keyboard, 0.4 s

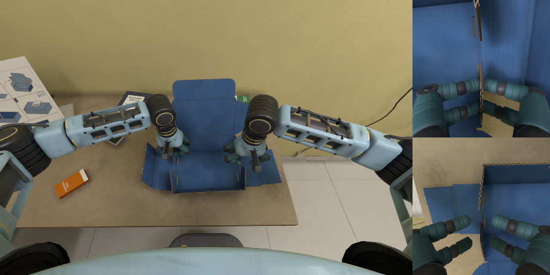R 122 507 253, 0 100 0, -100 0 -4, 26, tips 19 -21 109, 19 21 109, -19 21 109, -19 -21 109. L -115 559 310, 3 100 -2, -100 3 3, 0, tips 19 6 107, 19 -6 107, -19 -6 108, -19 6 108. Base. Head 0 56. Camera 599, 0 83 56, 100 0 0

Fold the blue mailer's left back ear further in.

L> d1 f7 s9 i14 q2 j1
